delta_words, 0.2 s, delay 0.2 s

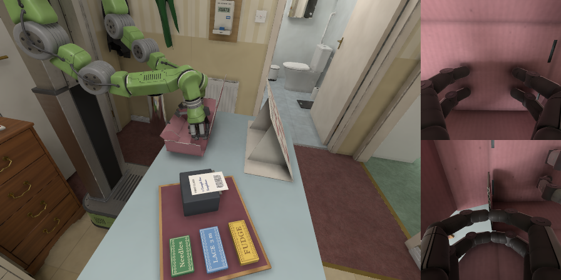R -3 477 643, 26 96 -5, 17 0 99, 0, tips 19 -8 130, 18 4 129, -18 6 130, -18 -7 130. L -37 542 794, 1 100 0, 18 0 98, 60, tips 18 38 139, 18 -38 140, -18 -39 140, -18 40 140. Base. Camera 553, 4 61 79, 100 -6 0

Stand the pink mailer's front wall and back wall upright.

R left 25 down 17 away 6 tipaway 2 tipleft 14t500506497i500493496m500492495r500509495 L left 5 down 20 away 4 tipleft 1 open 16t500501501i500485503m500503501r500505502 B500500500
